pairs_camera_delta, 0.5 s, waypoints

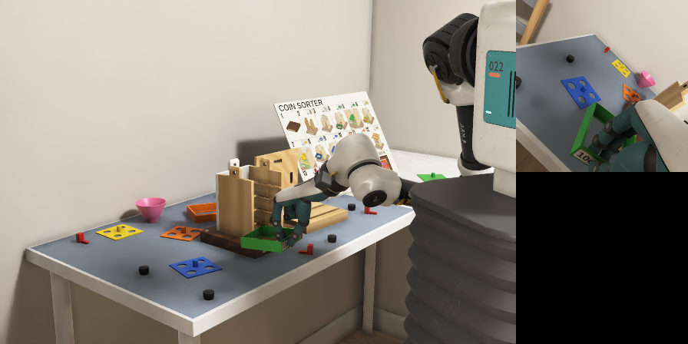R 58 131 1253, -13 94 32, -86 -27 42, 0, tips 15 39 124, 24 53 125, 7 54 125, -10 43 56, -22 42 51. Base. Camera 516, -1 -97 -24

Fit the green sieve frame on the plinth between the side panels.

position x=+0 y=+0 z=-1 rotation rx=+0.1 ry=+0.0 rz=-0.1 thumb thumb_x=+0 thumb_y=+10 thumb_z=-3 index index_x=-1 index_y=-5 index_z=-2 middle middle_x=-1 middle_y=-7 middle_z=-3 ring ring_x=+0 ring_y=-1 ring_z=+0 little little_x=+1 little_y=+0 little_z=+0 | base forward=-37 left=+22 turn_left=-11.2
